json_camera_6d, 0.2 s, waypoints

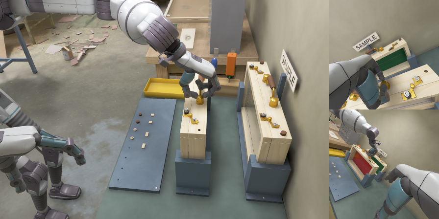R -254 132 563, 34 67 67, 88 -48 4, 119, tips 21 -14 152, 30 130 154, 6 130 155. L 120 -42 874, 7 78 62, -100 8 0, 4, tips 25 -40 133, 27 -75 135, 9 -54 92. Base. Camera 783, -6 -78 -62
{"right": {"position": [-0.254, 0.132, 0.563], "rotation": [-0.349, -0.568, 0.745, 0.875, -0.482, 0.042], "gripper": 0.119, "thumb": [0.021, -0.014, 0.152], "index": [0.030, 0.130, 0.154], "middle": [0.006, 0.130, 0.155]}, "left": {"position": [0.120, -0.042, 0.874], "rotation": [0.049, 0.622, -0.782, -0.996, 0.084, 0.005], "gripper": 0.004, "thumb": [0.025, -0.040, 0.133], "index": [0.027, -0.075, 0.135], "middle": [0.009, -0.054, 0.092]}, "base": [0.000, 0.000, 0.000]}

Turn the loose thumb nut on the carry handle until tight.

{"right": {"position": [-0.253, 0.134, 0.563], "rotation": [-0.349, -0.569, 0.745, 0.876, -0.480, 0.043], "gripper": 0.119, "thumb": [0.021, -0.014, 0.152], "index": [0.030, 0.130, 0.154], "middle": [0.006, 0.130, 0.155]}, "left": {"position": [0.123, -0.038, 0.878], "rotation": [-0.361, 0.600, -0.714, -0.931, -0.183, 0.317], "gripper": 0.003, "thumb": [0.024, -0.041, 0.133], "index": [0.026, -0.075, 0.135], "middle": [0.009, -0.054, 0.092]}, "base": [0.000, 0.000, 0.000]}
